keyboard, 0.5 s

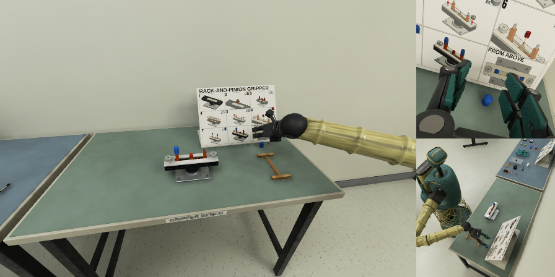R 256 392 686, -14 57 81, 99 0 17, 57. Head -14 32. Camera 488, 0 53 85, 100 0 0

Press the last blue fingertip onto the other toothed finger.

> d17 f12 w8 k1 e1
